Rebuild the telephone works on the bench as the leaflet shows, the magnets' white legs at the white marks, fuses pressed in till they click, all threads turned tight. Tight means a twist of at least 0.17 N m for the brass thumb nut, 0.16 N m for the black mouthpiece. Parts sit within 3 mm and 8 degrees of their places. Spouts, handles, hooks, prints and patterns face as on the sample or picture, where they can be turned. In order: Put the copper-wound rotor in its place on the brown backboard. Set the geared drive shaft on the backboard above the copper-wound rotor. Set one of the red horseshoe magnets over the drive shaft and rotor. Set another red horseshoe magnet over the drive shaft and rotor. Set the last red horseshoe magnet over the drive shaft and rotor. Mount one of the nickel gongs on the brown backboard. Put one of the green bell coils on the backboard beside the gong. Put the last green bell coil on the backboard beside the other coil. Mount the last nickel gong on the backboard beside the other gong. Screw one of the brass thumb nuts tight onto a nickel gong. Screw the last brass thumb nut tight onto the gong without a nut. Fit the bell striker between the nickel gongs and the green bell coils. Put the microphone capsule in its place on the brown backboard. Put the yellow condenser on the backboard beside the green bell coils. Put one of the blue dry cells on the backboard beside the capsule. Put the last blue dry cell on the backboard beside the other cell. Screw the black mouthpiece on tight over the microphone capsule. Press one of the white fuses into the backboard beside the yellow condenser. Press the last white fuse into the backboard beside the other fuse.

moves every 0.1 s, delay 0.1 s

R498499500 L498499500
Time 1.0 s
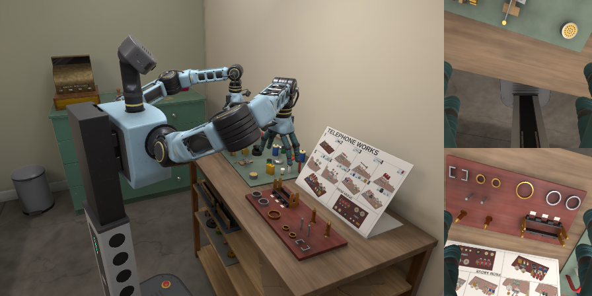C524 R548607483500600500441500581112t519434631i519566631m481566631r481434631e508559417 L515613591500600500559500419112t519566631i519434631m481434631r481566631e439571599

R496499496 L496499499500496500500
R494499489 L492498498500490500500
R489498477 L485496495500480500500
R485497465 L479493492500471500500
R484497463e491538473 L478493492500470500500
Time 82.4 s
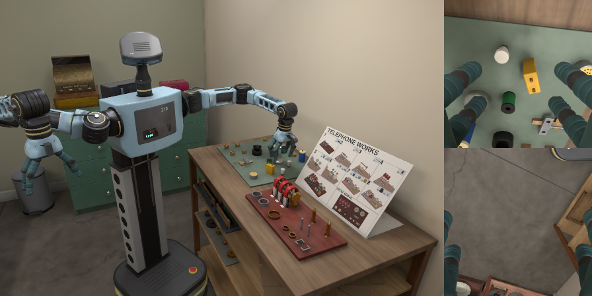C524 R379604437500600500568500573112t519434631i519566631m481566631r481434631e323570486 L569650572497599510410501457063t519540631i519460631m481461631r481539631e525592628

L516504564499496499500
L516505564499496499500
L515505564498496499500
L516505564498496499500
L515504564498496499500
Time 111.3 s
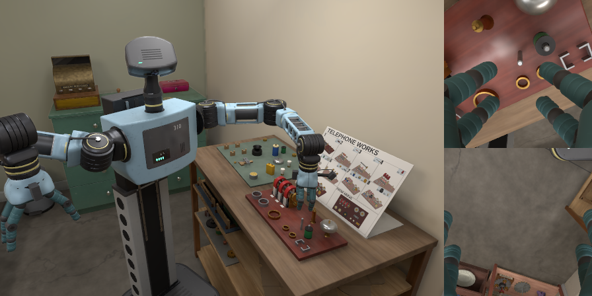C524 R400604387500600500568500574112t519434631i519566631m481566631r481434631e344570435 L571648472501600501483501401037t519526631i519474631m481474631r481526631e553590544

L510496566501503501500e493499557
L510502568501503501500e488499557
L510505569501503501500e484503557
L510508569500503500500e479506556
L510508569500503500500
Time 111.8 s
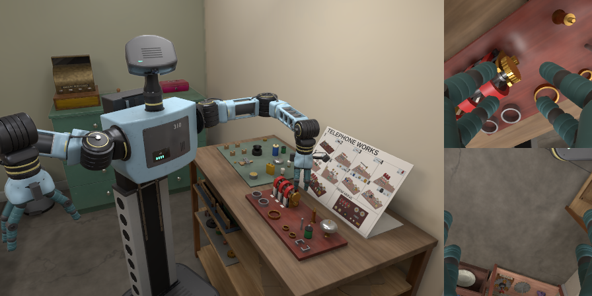C524 R400604387500600500568500574112t519434631i519566631m481566631r481434631e344570435 L574647501501600501479501402037t519526631i519474631m481474631r481526631e548590570

L510508569500503500500
L510507568501503501500
L510507568501503501500
L510507568501503501500
L510507568501503500500
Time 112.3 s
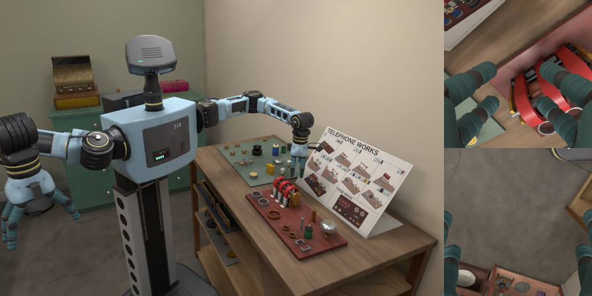C524 R400604387500600500568500574112t519434631i519566631m481566631r481434631e344570435 L578650531500600500474500403037t519526631i519474631m481474631r481526631e535592592

L510507568501503500500e467505528
L510507568500503500500e469505524
L510507567500503500500e470506521
L510506567500503500500
L510507567501503500500
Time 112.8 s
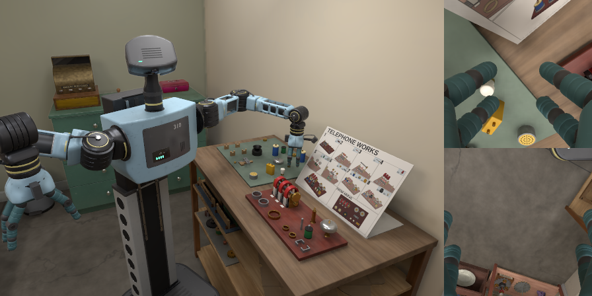C524 R400604387500600500568500574112t519434631i519566631m481566631r481434631e344570435 L582653561500600500469500405037t519526631i519474631m481474631r481526631e520594604

L510507567501503500500
L510507567501503500500
L510506567501503500500e489504505
L510506567500503499500
L510507567500503499500
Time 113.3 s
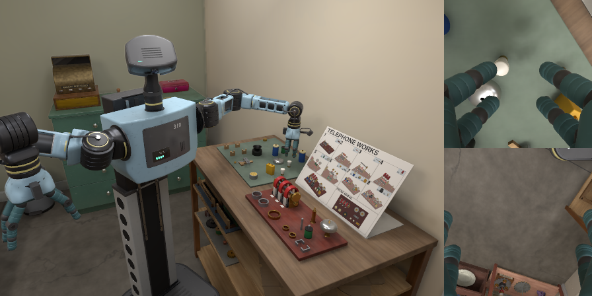C524 R400604387500600500568500574112t519434631i519566631m481566631r481434631e344570435 L586656591499600500465500406037t519526631i519474631m481474631r481526631e512594608

L510507566501503499500
L511507566501503500500
L511506565501503500500
L511508563501503500500
L510510557
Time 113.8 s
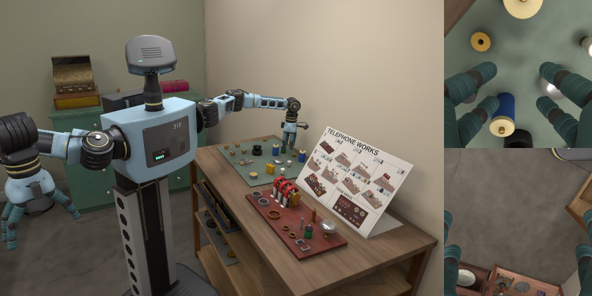C524 R400604387500600500568500574112t519434631i519566631m481566631r481434631e344570435 L589660621499600499461498408037t519526631i519474631m481474631r481526631e514595607

L508513543501502499500
L505513527
L503509513
L502503505
hold
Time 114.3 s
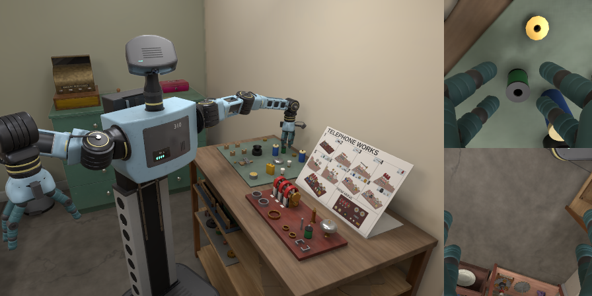C524 R400604387500600500568500574112t519434631i519566631m481566631r481434631e344570435 L591665636500600499459499409037t519526631i519474631m481474631r481526631e525596601

hold
hold
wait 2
L499499499
L499499498
hold
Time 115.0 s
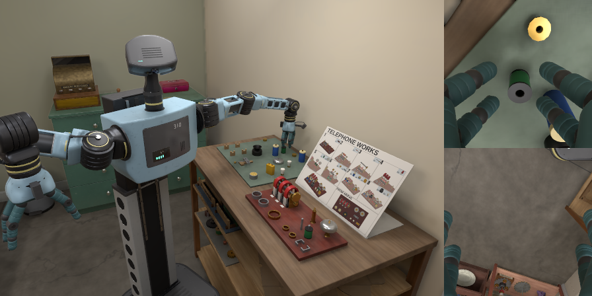C524 R400604387500600500568500574112t519434631i519566631m481566631r481434631e344570435 L591665636500600500459500409037t519526631i519474631m481474631r481526631e526596600

hold
hold
L499502499
L498504499
L498509499
L499513500
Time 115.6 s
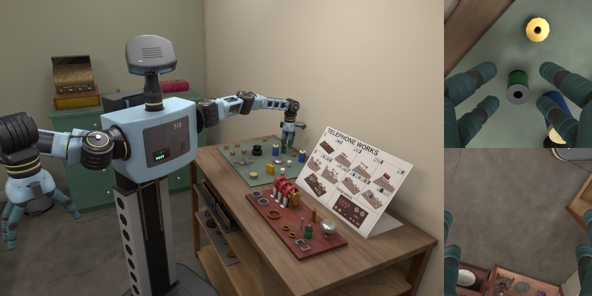C524 R400604387500600500568500574112t519434631i519566631m481566631r481434631e344570435 L591666636500600500459500409037t519526631i519474631m481474631r481526631e525596601

L499516499
L500515500
L499510500
Le500505499
hold
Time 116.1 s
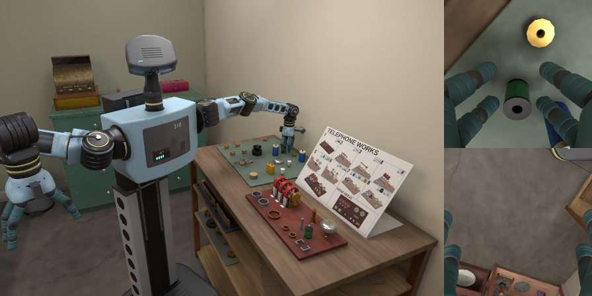C524 R400604387500600500568500574112t519434631i519566631m481566631r481434631e344570435 L591672636500600500459500409037t519526631i519474631m481474631r481526631e527597599

Lt500494500i500505500m500505500r500495500
hold
Lt500494500m500505500r500495500
Lt500494500i500505500m500505500r500495500
Lt500494500i500505500m500505500r500495500
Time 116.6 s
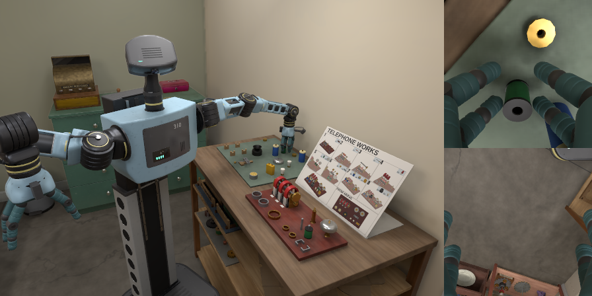C524 R400604387500600500568500574112t519434631i519566631m481566631r481434631e344570435 L591672636500600500459500409027t519521631i519478631m481478631r481522631e527598599

Lt500494500m500501500r500495500
Lt500494500i500505501r500500499
Lt500494499i500504500r500500499
Lt500494499i500505500
Lt500494500i500506500
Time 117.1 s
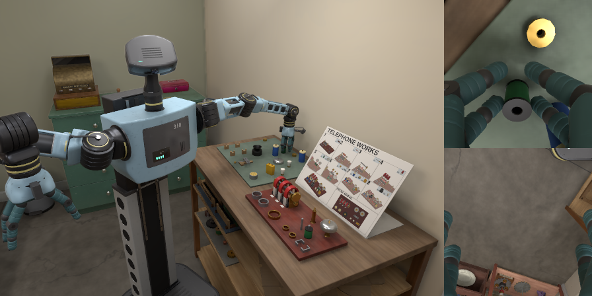C524 R400604387500600500568500574112t519434631i519566631m481566631r481434631e344570435 L591672636500600500459500409012t519512631i519484631m481479632r481521631e527598599

Lr500500501
Lt500496500i500505500r500500501
Lt500497500i500505500r500499500
Li500506500r500500499
Lt500499500i500504500m500501500r500498499
Lt500495498i500507497m500508498r500491498
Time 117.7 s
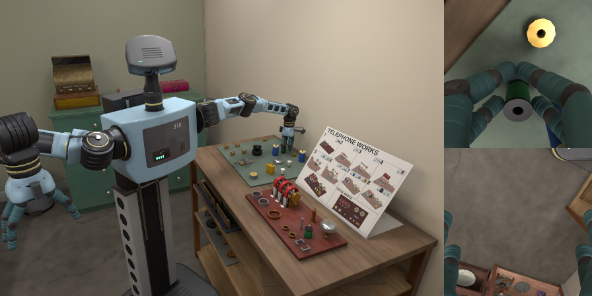C524 R400604387500600500568500574112t519434631i519566631m481566631r481434631e344570435 L591672636500600500459500409000t519505631i519491632m481479631r481521631e527598599

Lt500496498i500504497m500506498r500493498
Lt500496498i500505497m500507498r500493498
hold
hold
L499490499
L499481496500499500500
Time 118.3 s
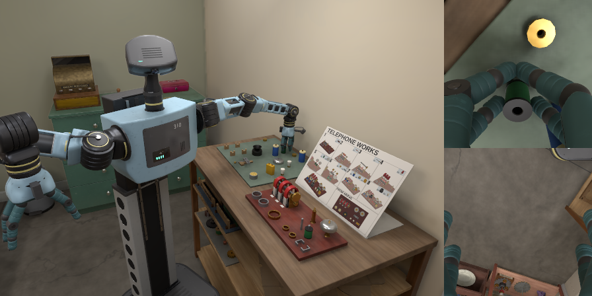C524 R400604387500600500568500574112t519434631i519566631m481566631r481434631e344570435 L591672636500600500459500409000t519504631i519492631m481480631r481520631e527598599

L497472484500495500500i500505498
L495469469500491500500
L492472454500486500500t500498499i500504498
L490479443500483500500
L489486436500481500500e478497512
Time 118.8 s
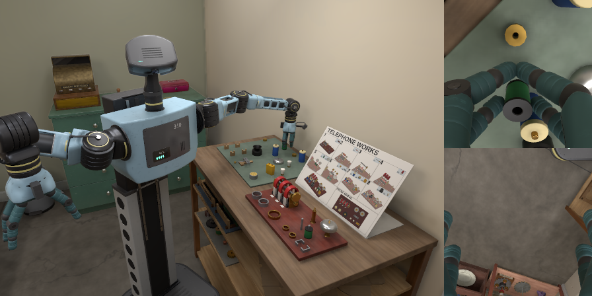C524 R400604387500600500568500574112t519434631i519566631m481566631r481434631e344570435 L590662627500600500467500406000t519504631i519492631m481480631r481520631e518596605

L489489433500481500500e487501507
L489490432499480501500
L489490432499480501500
L489491433499480501500
L489491433499480501500
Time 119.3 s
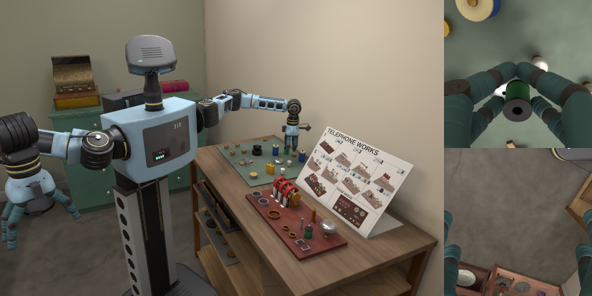C524 R400604387500600500568500574112t519434631i519566631m481566631r481434631e344569435 L587656599500600501496501400000t519505631i519492631m481480631r481520631e511595609

L489491432498480500500e512501494
L489491432498480500500e515502492
L488491433499481501500e521502488
L489491433499481501500
L489491433499480501500
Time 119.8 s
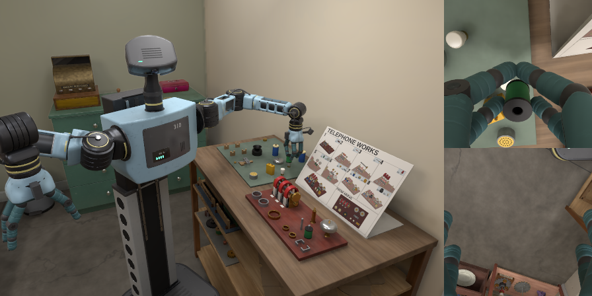C524 R400604387500600500568500574112t519434631i519566631m481566631r481434631e344570435 L583652569501600501526500403000t519505631i519492631m481480631r481520631e516594606

L489491433499480500500
L488490434499480501500
L489490434499481500500
L489490434499480500500
L489490435499480500500i500503498
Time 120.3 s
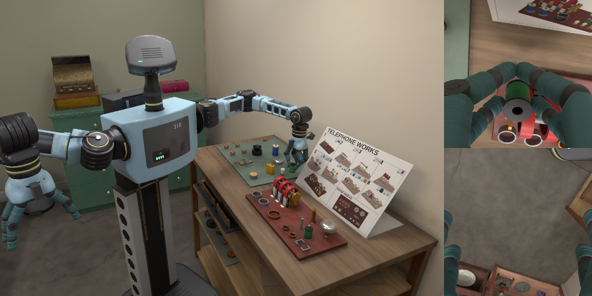C524 R400604387500600500568500574112t519434631i519566631m481566631r481434631e344570435 L580648540500600500553500415000t519505631i519492631m481480631r481520631e530593597

L489490435499480500500
L489490435499480500500t500499498
L489490435500481500500t500499499e527493451
L489490435500481500500e524491450
L489492437499481500500
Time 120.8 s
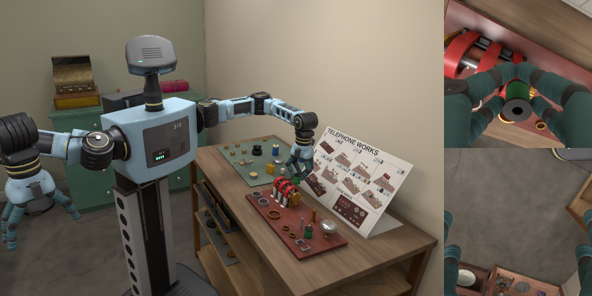C524 R400604387500600500568500574112t519434631i519566631m481566631r481434631e344570435 L576644510500600501576500435000t519505630i519492630m481480631r481520631e544591579

L489495438499481500500
L490502442499482500500t500498499
L491510446499483500500
L493522456499486499500
L494531467499490499500i500504499
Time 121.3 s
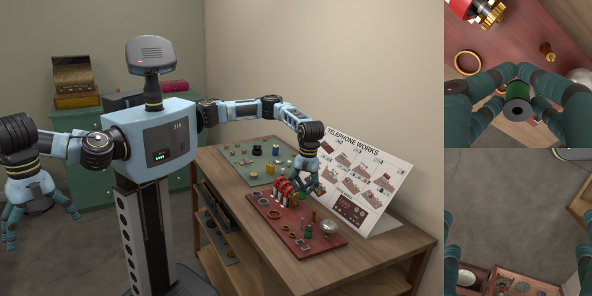C524 R400604387500600500568500574112t519434631i519566631m481566631r481434631e344570435 L573644483500600501591501459000t519505630i519492630m481480631r481520631e552589556

L496533482499494500500
L498528493499497500500
L500517500
L500508502
hold
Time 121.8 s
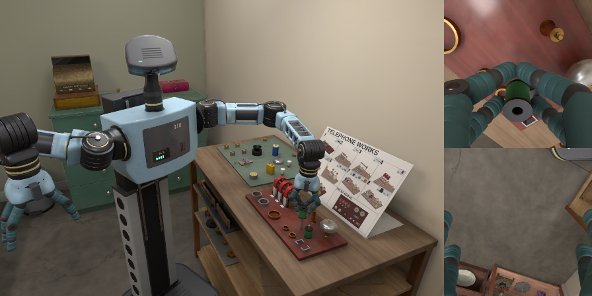C524 R400604387500600500568500574112t519434631i519566631m481566631r481434631e344570435 L572656473500600501595500468000t519505630i519492631m481480631r481520631e553593547

hold
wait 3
L500499502
L500499503
hold
hold
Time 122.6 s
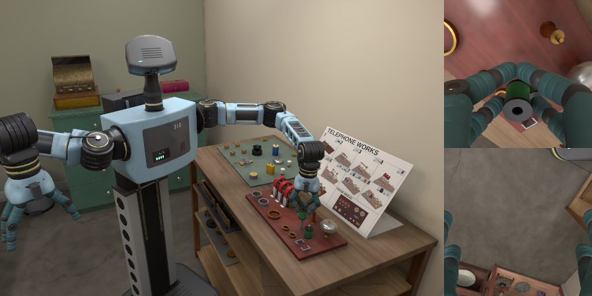C524 R400604387500600500568500574112t519434631i519566631m481566631r481434631e344570435 L572656474500600500595500468000t519505630i519492631m481480631r481520631e553593548

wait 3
L500501501
L501504501
L501509501
L500513501
L499516501
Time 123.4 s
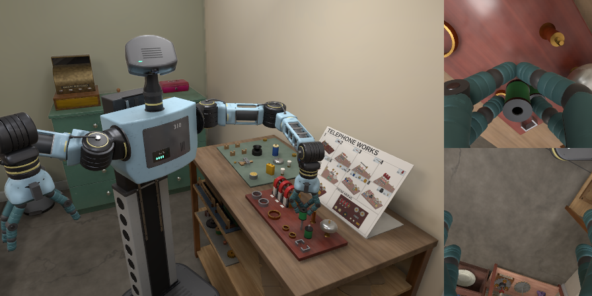C524 R400604387500600500568500574112t519434631i519566631m481566631r481434631e344570435 L572658474500600500595500468000t519505630i519492631m481480631r481520631e553594548

L499518501
L500519501i500503498
L500520501
L500518501
L499515501i500503499
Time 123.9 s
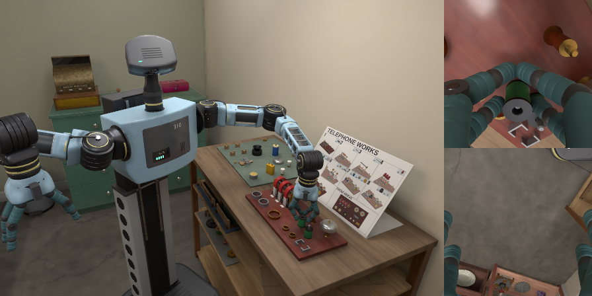C524 R400604387500600500568500574112t519434631i519566631m481566631r481434631e344570435 L572666474500600501595500468000t519505630i519492630m481480631r481520631e553597547

L499509501
L500504501
hold
Lr500494499
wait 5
Lt500505501i500498500m500503499r500497499
Lt500515502i500488501m500499500r500502500
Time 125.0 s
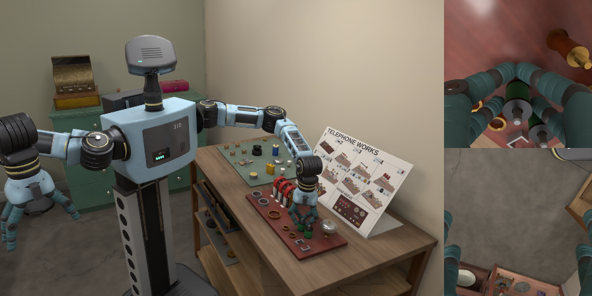C524 R400604387500600500568500574112t519434631i519566631m481566631r481434631e344570435 L572670474500600500595500468000t519505630i519492630m481480631r481519631e553599546

Lt500520501i500483501m500496500r500505500
Lm500496500r500505500
Lm500496500
Lm500498500
hold
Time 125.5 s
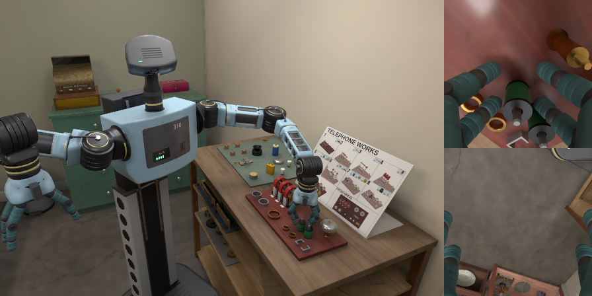C524 R400604387500600500568500574112t519434631i519566631m481566631r481434631e344570435 L572670474500600500595500468033t519525631i519476631m481476631r481524631e553599546

Lt500499500i500500499
Li500501500
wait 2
L499498501
L499490501
L500480502
L500465505e501484508
L500456512t500505500i500494500m500495500r500505500
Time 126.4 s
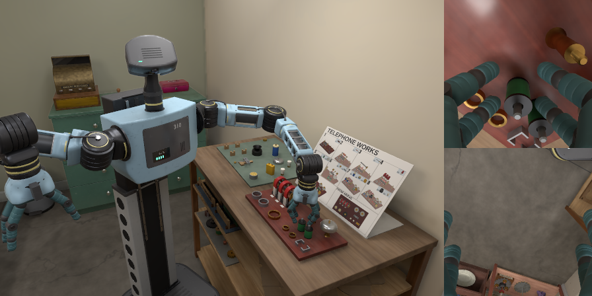C524 R400604387500600500568500574112t519434631i519566631m481566631r481434631e344570435 L572667474500600500595500468033t519524631i519476631m481475631r481525631e553598547

L501455526500499500500t500515500i500485500m500486500r500514500
L502462541500498500500
L503474555500497500500
L503484563501496501500
L503493568501496501500
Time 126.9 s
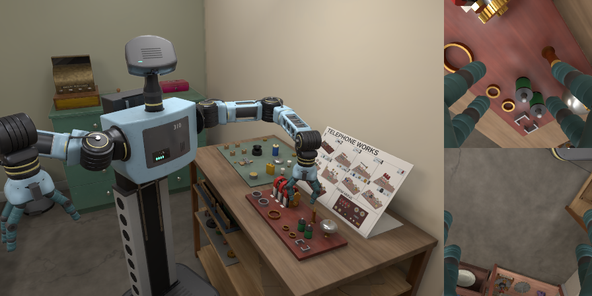C524 R400604387500600500568500574112t519434631i519566631m481566631r481434631e344570435 L572650486501600499595499470059t519538631i519463632m481463631r481537631e551591560

L503498569501496501500
L503501570
L503502570501497501500
L503502570501496500500
L503502571501496500500
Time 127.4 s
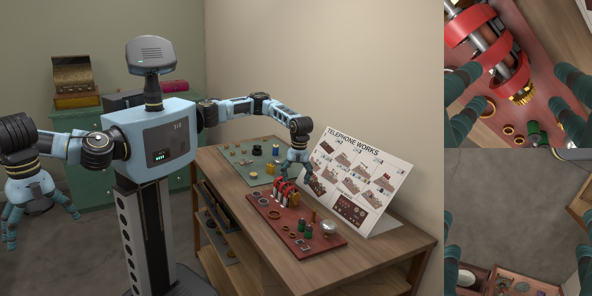C524 R400604387500600500568500574112t519434631i519566631m481566631r481434631e344570435 L573649516500600500597500475062t519539631i519461631m481462631r481538631e540592585

L503503571501496500500
L503502571501496500500e457505536
L503502570501496500500
L502502570500496500500
L502502570
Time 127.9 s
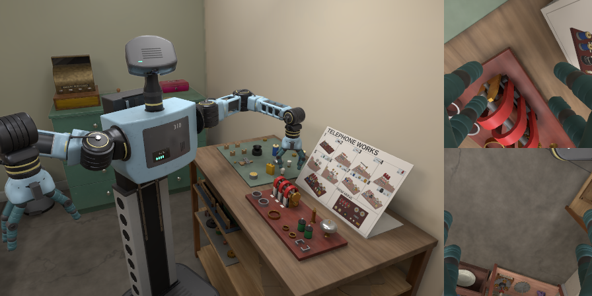C524 R400604387500600500568500574112t519434631i519566631m481566631r481434631e344570435 L574650547501600500598499481062t519539631i519461631m481462631r481538631e522594603

L503502569501497500500e464502518
L503502569501496500500e468503514
L503503568501496500500e471504511
L503505567501496500500
L503508565501497500500
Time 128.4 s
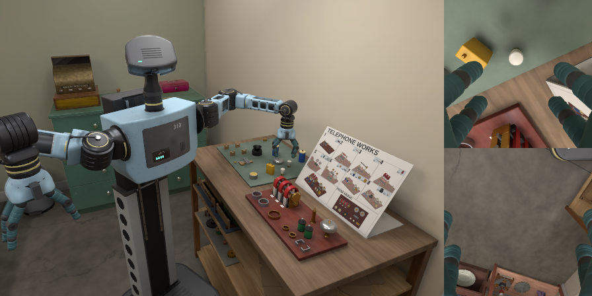C524 R400604387500600500568500574112t519434631i519566631m481566631r481434631e344570435 L574651577500600499599500487062t519539631i519461631m481462631r481538631e505595611

L503514561501497500500
L502520555501497500500e492503502
L502529545e495506501
L502536534501498500500
L501536520
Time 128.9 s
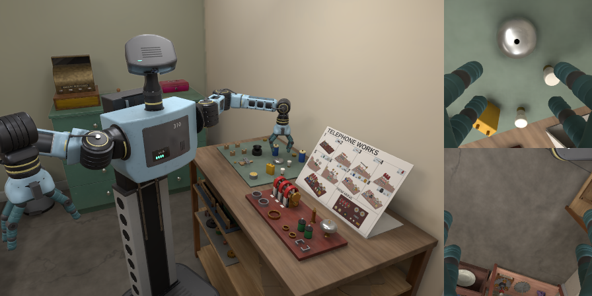C524 R400604387500600500568500574112t519434631i519566631m481566631r481434631e344569435 L574658603500600499600500491062t519539631i519461631m481462631r481538631e499596613

L501529509
L500518502
hold
hold
hold
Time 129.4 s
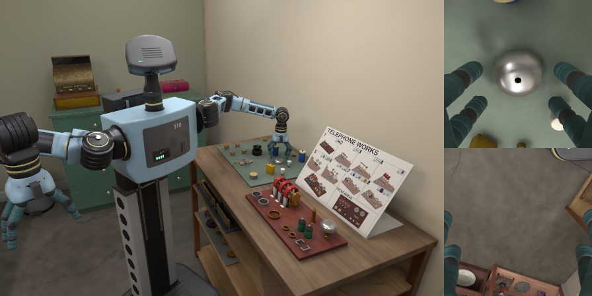C524 R400604387500600500568500574112t519434631i519566631m481566631r481434631e344570435 L574669608500600500600500492062t519539631i519461631m481462631r481539631e500597612

hold
hold
L500500499
L500500498
hold
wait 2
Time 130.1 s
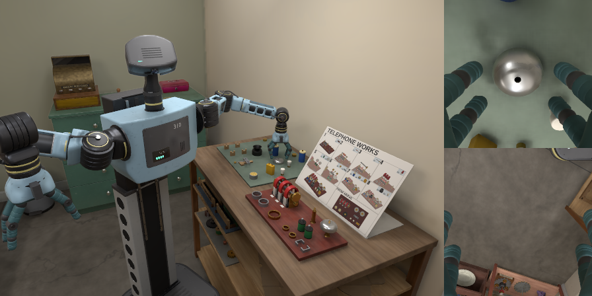C524 R400604387500600500568500574112t519434631i519566631m481566631r481434631e344570435 L574669608500600500600500492062t519539631i519461631m481462631r481539631e500597612

L500501500
L500504500
L500509500
L500514500
L500516500e501505499
L499516500
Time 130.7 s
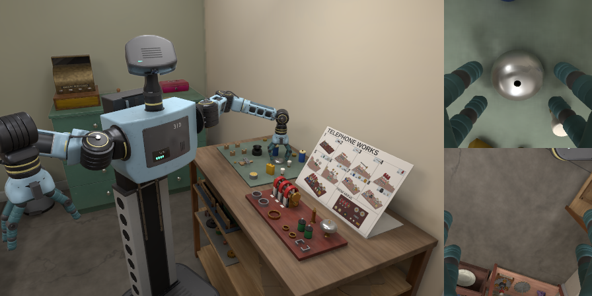C524 R400604387500600500568500574112t519434631i519566631m481566631r481434631e344570435 L574672608500600500600500492062t519539631i519461631m481462631r481539631e501597612

L499511500
hold
hold
Lt500494500i500506500m500506500r500494500
Lt500488500i500512500m500512500r500488500
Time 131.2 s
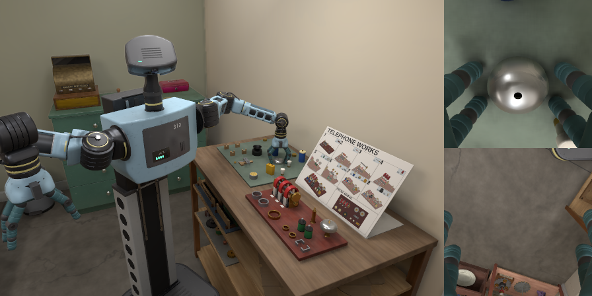C524 R400604387500600500568500574112t519434631i519566631m481566631r481434631e344570435 L574677608500600500600500492062t519539631i519461631m481462631r481539631e502599612

hold
Li500508500m500507500r500493500
Lt500497499i500506499m500506499r500494499
Lt500494498i500509497m500511497r500490497
Lt500492498i500513497m500514497r500486497
Lm500514497r500487497
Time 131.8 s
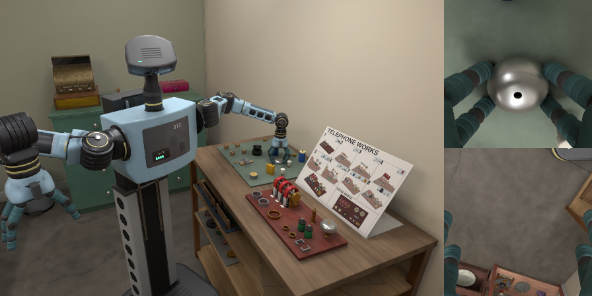C524 R400604387500600500568500574112t519434631i519566631m481566631r481434631e344570435 L574676608500600500600500492042t519529631i519471631m481471631r481529631e502599612

Li500511498
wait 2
L500490500
L500479498
L500467488
L500461476e498496501
